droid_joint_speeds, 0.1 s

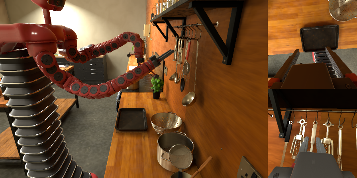R joints -39 16 28 14 3 3 34, 841 -78 596, 83 21 52, 21 -98 6, 22. L joints 48 38 -29 4 22 -39 20, 655 170 387, 0 0 -100, 0 -100 0, 80. Torso joints 879. Camera 624 -1074 717, -1 94 -34, 100 1 -1

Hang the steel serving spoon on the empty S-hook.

[0.02, -0.16, 0.22, 0.08, 0.06, 0.06, 0.56, 0.22, 0.01, 0.00, 0.00, 0.00, 0.00, 0.00, 0.00, 0.00, 0.000]
